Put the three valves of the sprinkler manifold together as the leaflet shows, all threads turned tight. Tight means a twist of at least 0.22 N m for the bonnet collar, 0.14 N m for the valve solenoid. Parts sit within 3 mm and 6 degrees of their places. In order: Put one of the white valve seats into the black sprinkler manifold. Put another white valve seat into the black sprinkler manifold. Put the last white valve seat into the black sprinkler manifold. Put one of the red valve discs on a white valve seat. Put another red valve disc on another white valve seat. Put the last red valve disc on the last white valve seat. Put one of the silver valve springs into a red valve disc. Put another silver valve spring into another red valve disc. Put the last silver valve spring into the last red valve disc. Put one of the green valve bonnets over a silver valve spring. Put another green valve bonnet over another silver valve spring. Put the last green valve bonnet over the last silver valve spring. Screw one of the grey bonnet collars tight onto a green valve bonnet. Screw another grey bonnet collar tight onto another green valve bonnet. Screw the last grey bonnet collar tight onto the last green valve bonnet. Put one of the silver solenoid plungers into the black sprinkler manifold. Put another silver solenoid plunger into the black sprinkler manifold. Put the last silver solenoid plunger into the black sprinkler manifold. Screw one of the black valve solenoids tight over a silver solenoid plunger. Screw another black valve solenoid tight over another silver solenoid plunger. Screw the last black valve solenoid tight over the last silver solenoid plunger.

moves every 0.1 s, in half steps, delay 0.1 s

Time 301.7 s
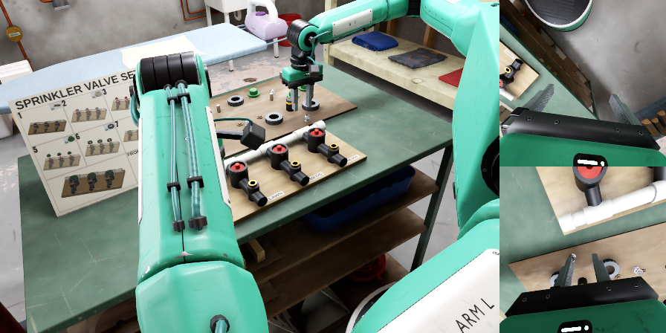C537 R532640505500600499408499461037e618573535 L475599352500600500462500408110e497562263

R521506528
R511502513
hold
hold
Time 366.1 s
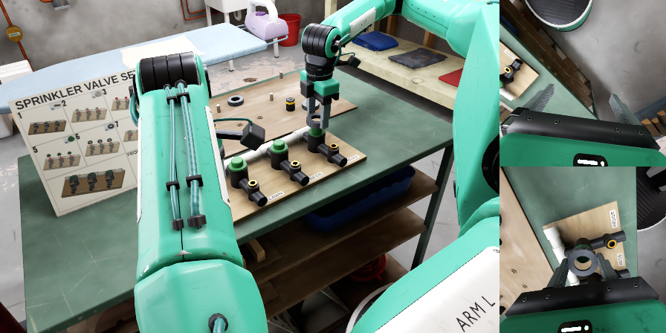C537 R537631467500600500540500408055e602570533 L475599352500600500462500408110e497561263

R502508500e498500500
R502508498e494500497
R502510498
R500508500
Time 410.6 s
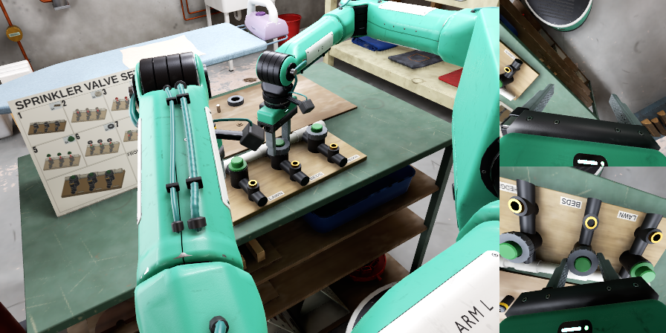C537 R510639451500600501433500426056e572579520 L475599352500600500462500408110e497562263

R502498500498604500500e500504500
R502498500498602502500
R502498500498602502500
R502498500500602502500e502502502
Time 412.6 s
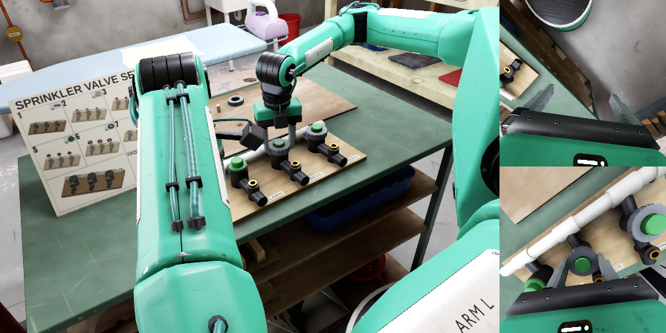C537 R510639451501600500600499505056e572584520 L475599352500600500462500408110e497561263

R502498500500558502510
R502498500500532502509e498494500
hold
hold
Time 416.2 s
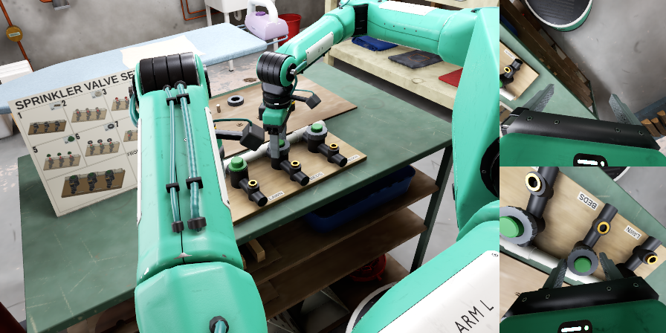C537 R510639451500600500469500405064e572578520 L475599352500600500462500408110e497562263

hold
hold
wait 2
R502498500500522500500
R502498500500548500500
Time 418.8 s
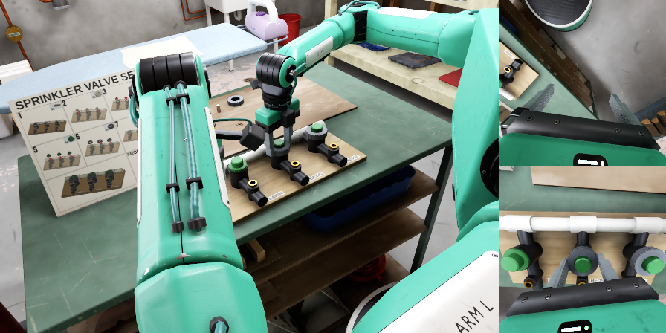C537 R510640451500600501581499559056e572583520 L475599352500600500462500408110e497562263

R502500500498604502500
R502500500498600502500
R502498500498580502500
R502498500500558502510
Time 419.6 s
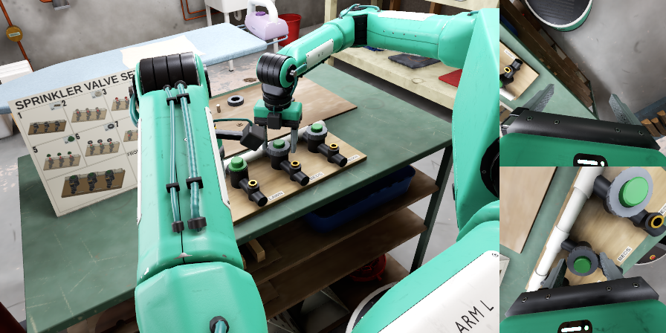C537 R510640451500600500597500475066e572585520 L475599352500600500462500408110e497562263

R500498500500428500500
R502500500500408500500
R502500500500398500500
R502498500500396502500
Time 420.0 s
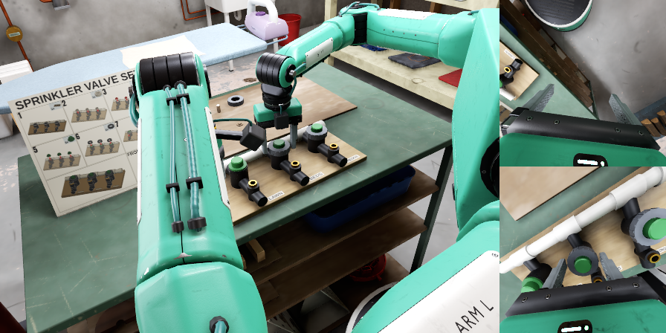C537 R510640451500600500596500529066e572584520 L475599352500600500462500408110e497562263

R502498500500396502500e500492500
R502498500502398500500
R502498500502398500500
R502498500502396500500
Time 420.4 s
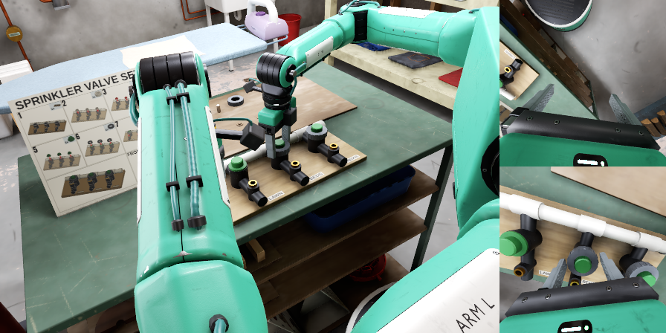C537 R510640451500600500547500588066e572583520 L475599352500600500462500408110e497561263

R502498500500396500500
R502498500500398500500e498492500
R502500500500398500500
R502498500500398500500
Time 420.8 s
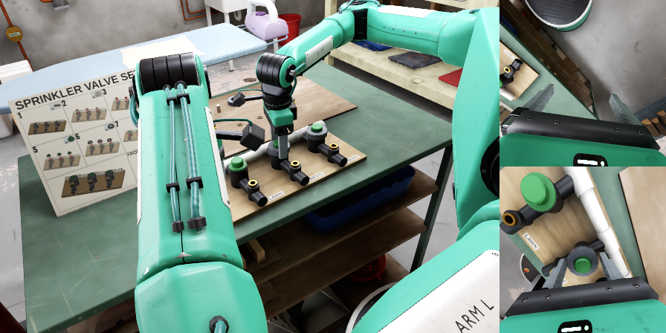C537 R510640451500600500470500596066e572582520 L475599352500600500462500408110e497562263

R502498500500396502500
R502498500502396502500e496492498
R502498500502398500500
R502498500500398500500
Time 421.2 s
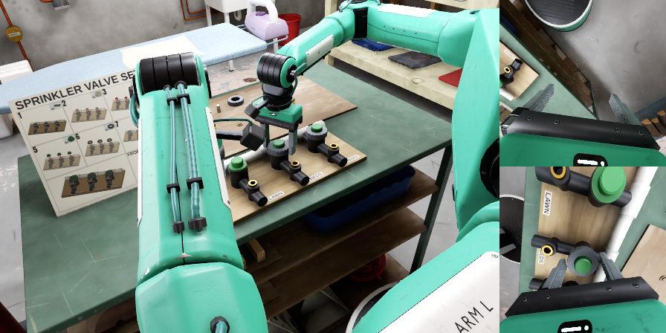C537 R510640451500600500411499546066e572581520 L475599352500600500462500408110e497562263

R502498500500396500500
R502498500502396500500e496492498
R502498500502398500500
R502498500500398500500
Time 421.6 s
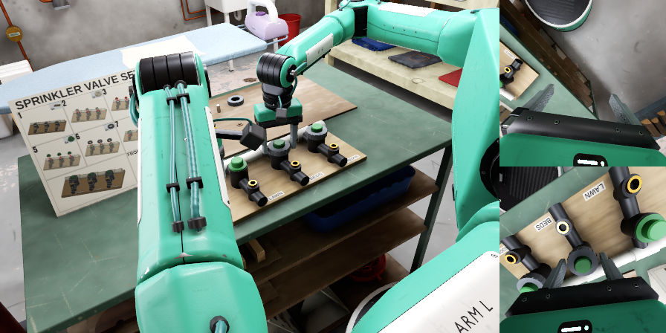C537 R510640451500600500405500470066e572579520 L475599352500600500462500408110e497562263

R502500500500398500500
R502498500502400500500
R502498500502418500500
R502498500500442500500e494494495
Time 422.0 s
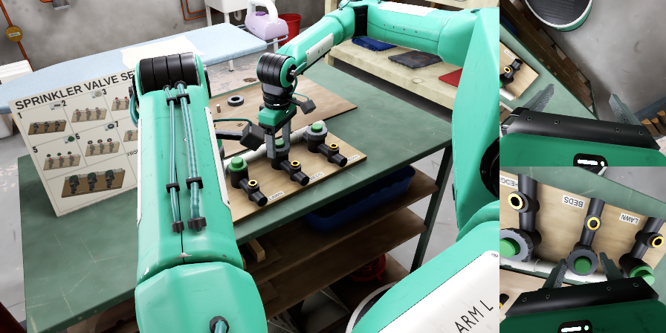C537 R510640451500600500451500413066e572579520 L475599352500600500462500408110e497562263

R502500500500470500500
hold
hold
R502498500500500500481
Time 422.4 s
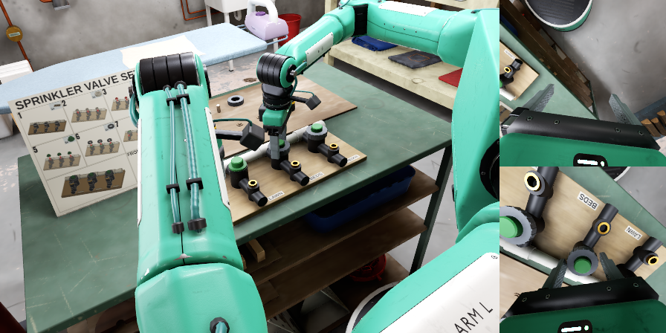C537 R510640451500600500469500405066e572578520 L475599352500600500462500408110e497562263

hold
hold
hold
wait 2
R502498500500522500500
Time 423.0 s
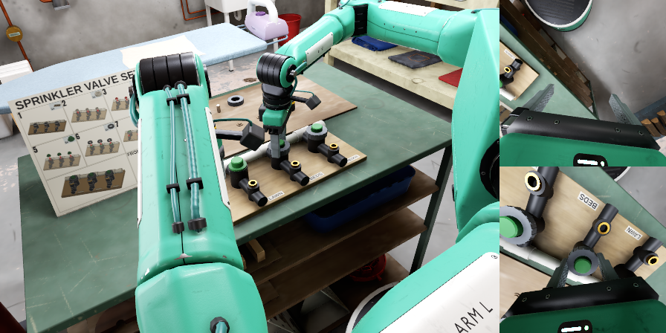C537 R510640451500600500469500405055e572578520 L475599352500600500462500408110e497562263

R502498500500546500500
R502498500500570500500
R502498500498590500500
R502498500498598500500
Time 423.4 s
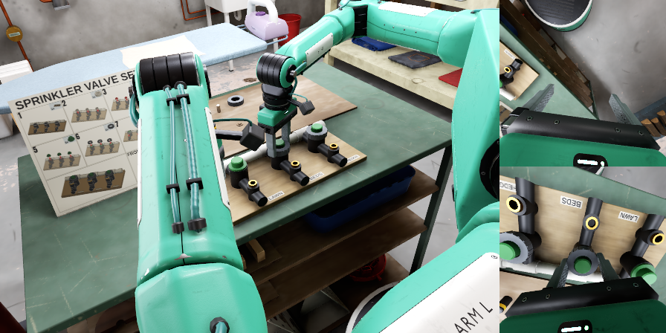C537 R510640451500600500434500425055e572579520 L475599352500600500462500408110e497562263

R502498500498600502500e498500498
R502498500498598502500
R502498500498598502500
R502498500498600502500
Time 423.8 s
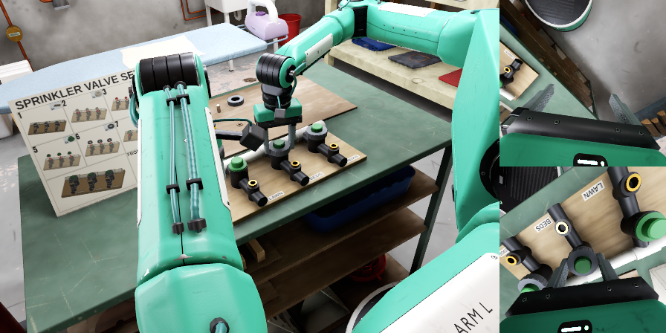C537 R510640451501600500400501500055e572580520 L475599352500600500462500408110e497562263

R502498500500600502500
R502498500500600502500
R502498500500600502500e498502498
R502498500500598502500
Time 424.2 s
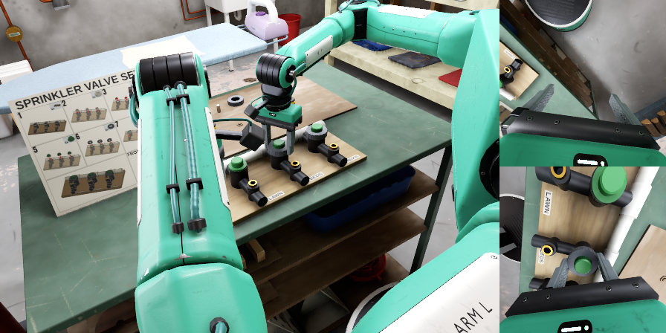C537 R510640451500600500422500562055e572581520 L475599352500600500462500408110e497562263

R502498500500598502500
R502498500500600502500
R502498500500600500500
R502498500500600500500e496500498
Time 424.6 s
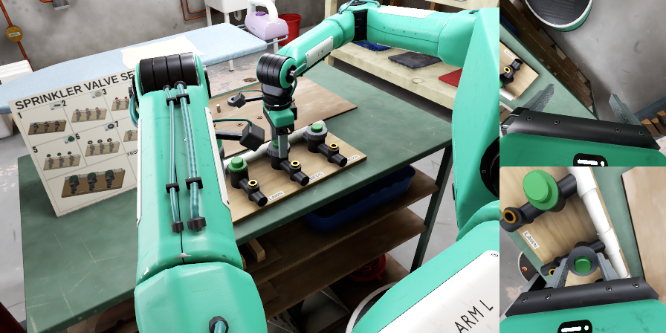C537 R510640451500600500486500599055e572582520 L475599352500600500462500408110e497562263

R502498500498600500500
R502498500498600502500
R502498500498596502500
R502498500498578500500
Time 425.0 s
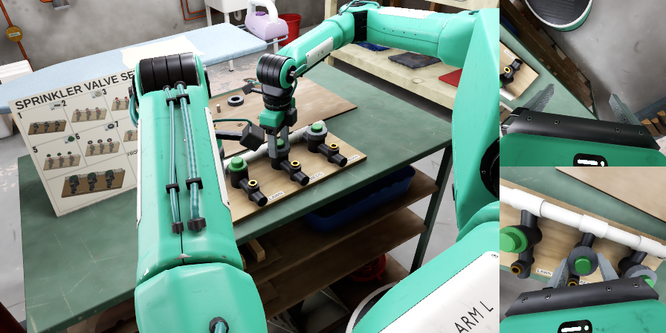C537 R510640451500600501565499576055e572583520 L475599352500600500462500408110e497562263

R502498500498558500500
R502498500498544502500
R502498500498536502500
R502498500498532502500
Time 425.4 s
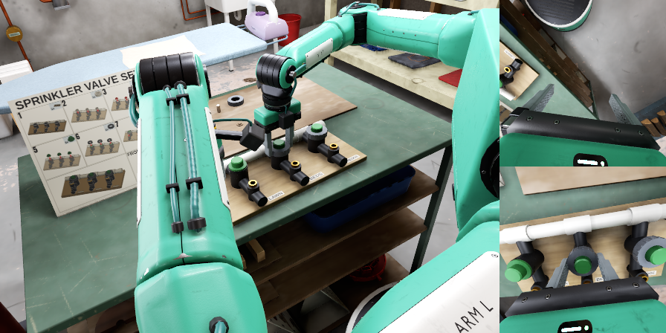C537 R510640451500600500588499548055e572585520 L475599352500600500462500408110e497562263

R502498500500530502500
R502498500500530502500e502496502
R502498500498532502500
R502498500498532502500
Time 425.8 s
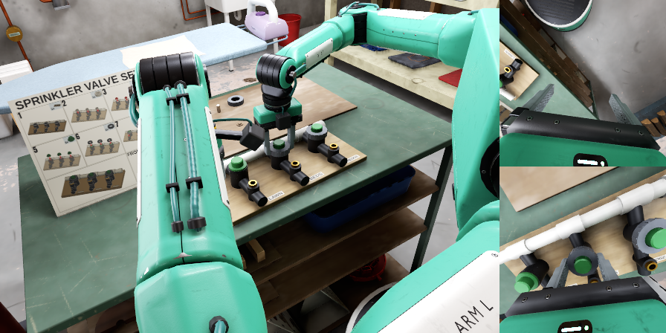C537 R510640451500600501596499529055e572584520 L475599352500600500462500408110e497562263

R502498500500530502500
R502498500500518502500
hold
hold
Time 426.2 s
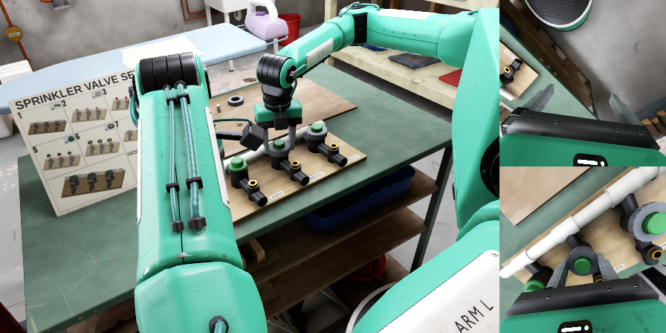C537 R510640451500600500599500513055e572585520 L475599352500600500462500408110e497562263

R502498500500516500500
R502498500500528500500
R502498500500520500500
hold
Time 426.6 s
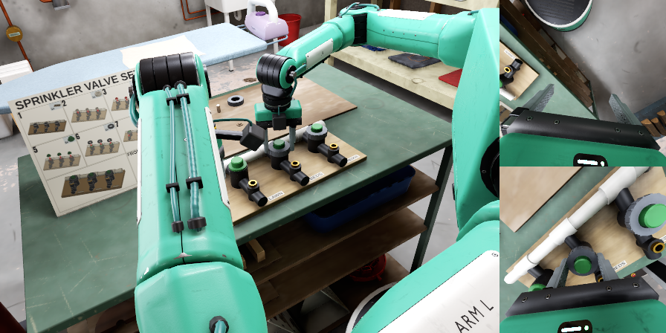C537 R510640451500600500600500502055e572585520 L475599352500600500462500408110e497562263

hold
R502500500500504500516
hold
hold
R502498500
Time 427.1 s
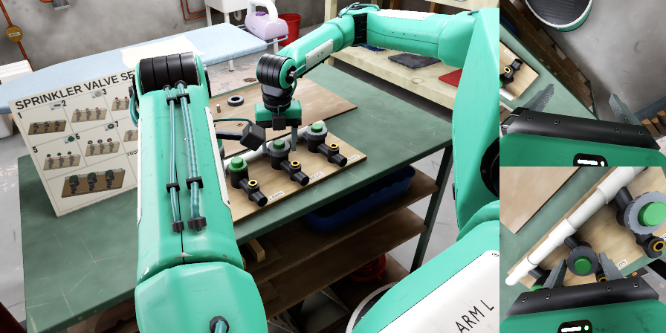C537 R510641451500600501600500500071e572585520 L475599352500600500462500408110e497562263

R502496500
R502484500500494502500
R502472502500486502500
R498458516500472500500
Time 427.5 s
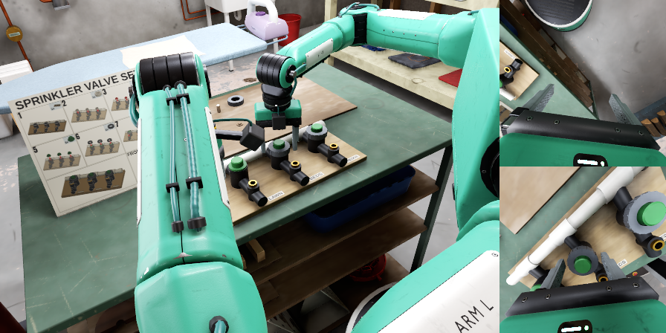C537 R510639451500600500600500503071e572584520 L475599352500600500462500408110e497562263

R491448533500460500500
R482452559500450500500
R476468580500442500500
R471486598500440500500
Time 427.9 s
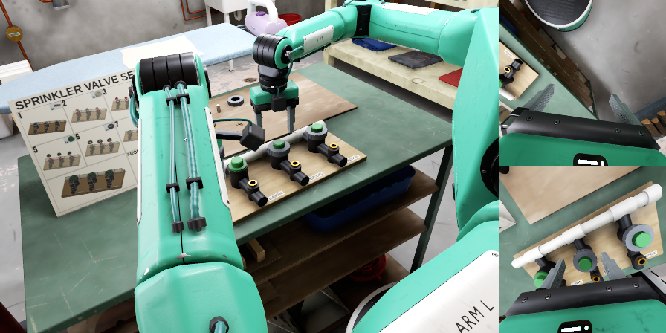C537 R508630458500600500595500530071e575580522 L475599352500600500462500408110e497562263

R466502605502440500500
R465512609502438500500
R465516609502438500503e515500507
R465518609502438502500e510498505
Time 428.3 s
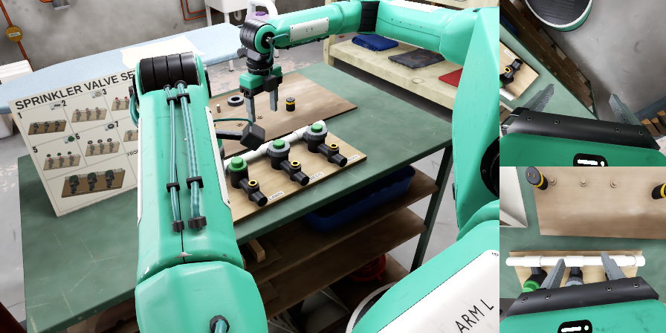C537 R499630484501600500568500573071e582579526 L475599352500600500462500408110e497562263

R465518609502440502500
R465518609502440500500
R465518609502438500500
R465518609502438502500
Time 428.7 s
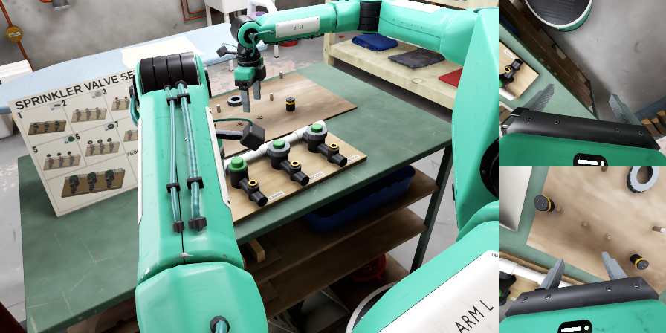C537 R491634508501600500528500596074e582580526 L475599352500600500462500408110e497562263

R465518609502440502500
R463518609502440502500
R464518605502440500500
R469516595504444500500
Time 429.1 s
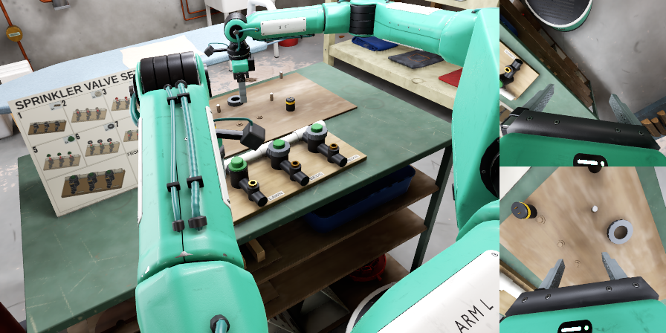C537 R485638529500600499488501599074e578581524 L475599352500600500462500408110e497562263

R474512580504452502500
R481508556502466502500
R489504533502480502500
R495500514
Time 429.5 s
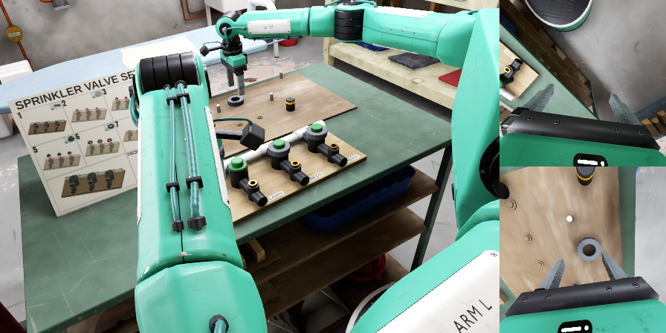C537 R479642547500600499454501589074e567582517 L475599352500600500462500408110e497562263

R500498504502498500500
hold
hold
hold
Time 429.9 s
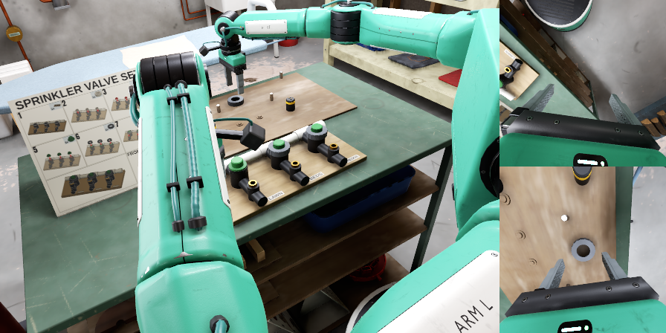C537 R478642550500600500451500587074e565582515 L475599352500600500462500408110e497562263

hold
hold
R500498496
hold
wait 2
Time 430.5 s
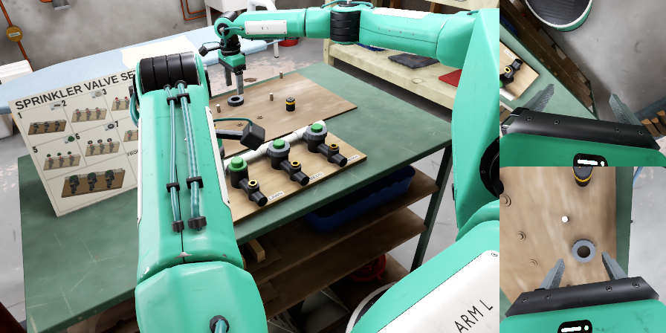C537 R478642549500600500451500587074e565582515 L475599352500600500462500408110e497562263

R502500498
R502506498
R502516500
R500524500
R500530500
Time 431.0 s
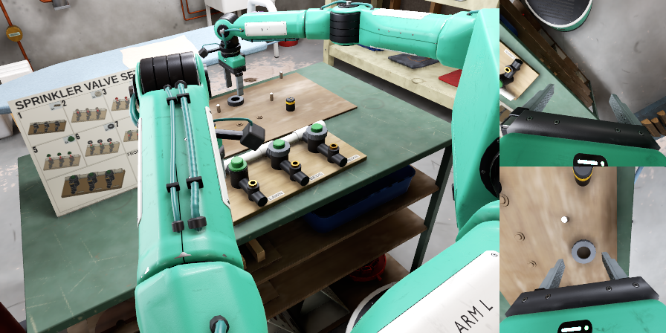C537 R478645549500600500451500587074e564583515 L475599352500600500462500408110e497562263

R502534500
R502532498
R502526498
R502518498
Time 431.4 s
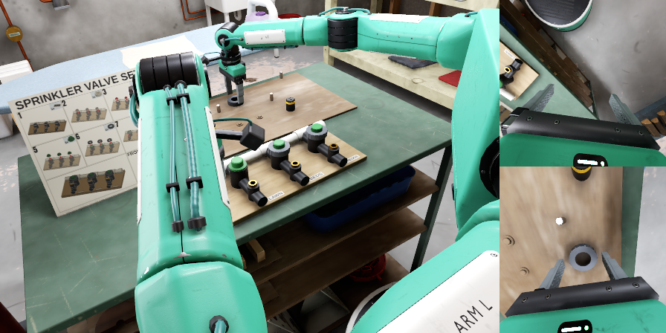C537 R477651549500600500451500587074e563586513 L475599352500600500462500408110e497562263

R502510498
hold
hold
R502496500500500500473
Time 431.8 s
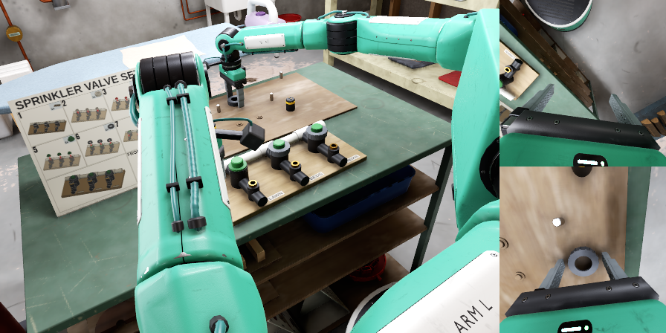C537 R477655549500600500451500587074e563588513 L475599352500600500462500408110e497562263

hold
R502498498
hold
R504498498
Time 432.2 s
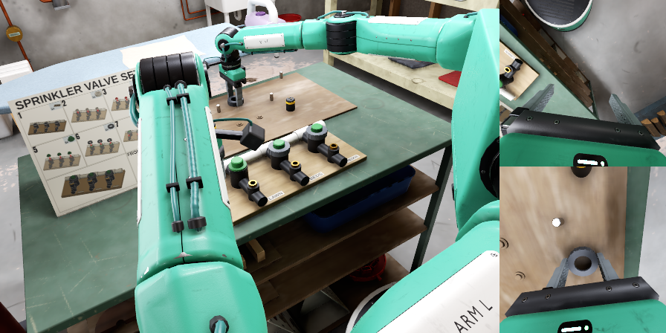C537 R477655549500600500451500587055e562587513 L475599352500600500462500408110e497562263

hold
hold
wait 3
R504498498
hold
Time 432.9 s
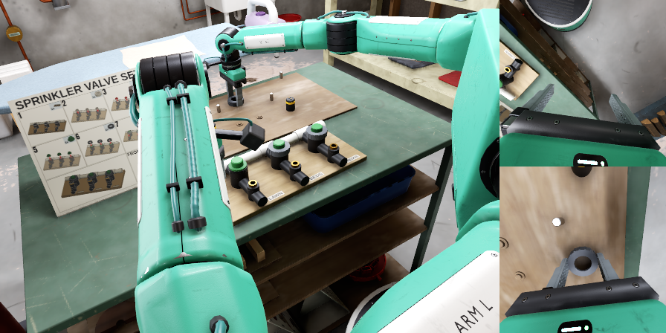C537 R477655549500600500451500587055e562587513 L475599352500600500462500408110e497562263

hold
hold
R502486498500492500500
R502470498500482500500
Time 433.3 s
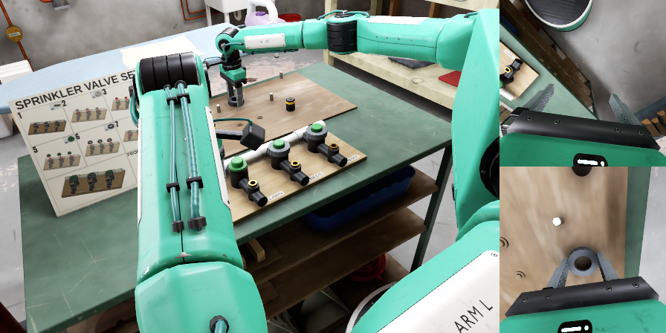C537 R477654549500600500449500586055e563587513 L475599352500600500462500408110e497562263

R503448494502466500500
R506430484500452500500
R507426467500440500500
R507434444500432500500
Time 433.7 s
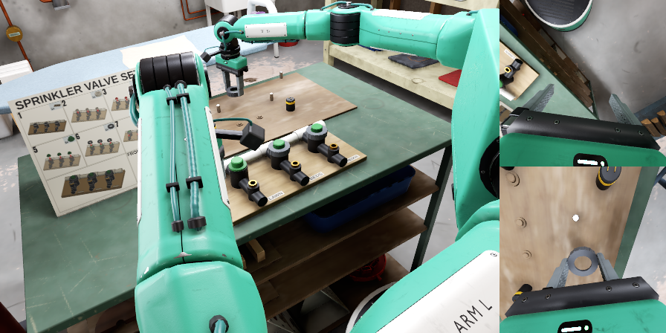C537 R478641546500600500423500563055e567581517 L475599352500600500462500408110e497562263

R506454420500430500500
R505472402500428500500
R508482392500428498500
R509488388498428498500
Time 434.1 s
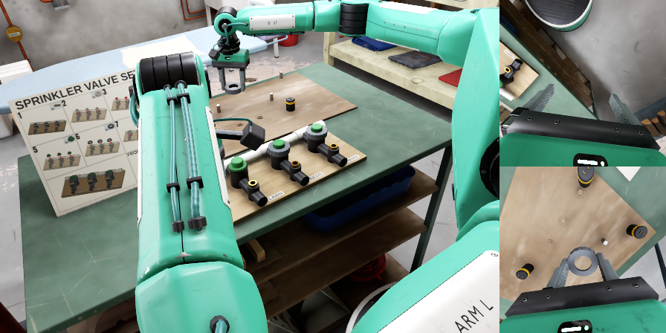C537 R478634529499600501402499520055e571578520 L475599352500600500462500408110e497562263

R509490388498428500500
R507490388500428500500
R507490388500428500500
R507490386500428498500e479490486
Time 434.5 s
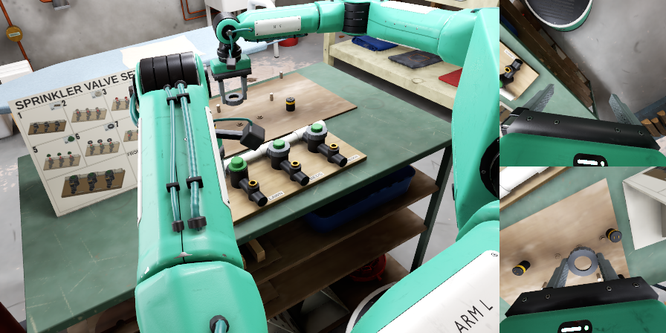C537 R480631505499600501406500466055e573578521 L475599352500600500462500408110e497562263

R509490388500430498500
R509490388500430498500
R509490388498428500500
R508488390498428500500
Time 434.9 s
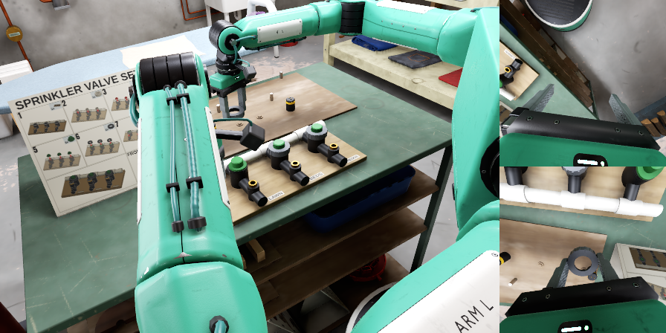C537 R481630480500600501437501422055e568576518 L475599352500600500462500408110e497562263

R508490390500430500500
R508492390500430500500
R508496390500428500500
R508498394500430500500
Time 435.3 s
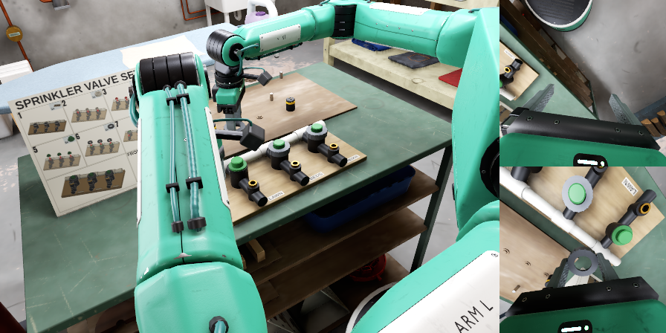C537 R482628456500600500487500401055e560576511 L475599352500600500462500408110e497562263

R507506406500436500500
R505512424500446500500
R505514450500462500500
R505510472500478500500
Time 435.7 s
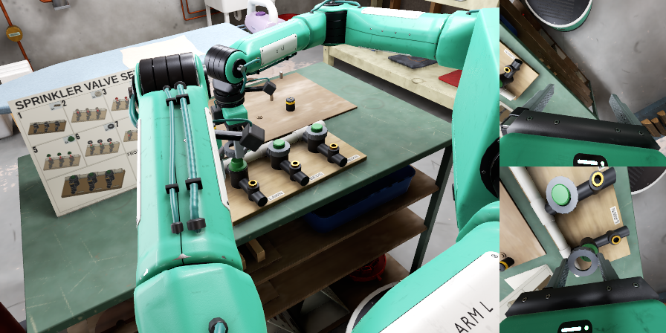C537 R483630437500600500532500405055e551577503 L475599351500600500462500408110e497562263

R505506490500490500500
hold
R502498500
hold
hold
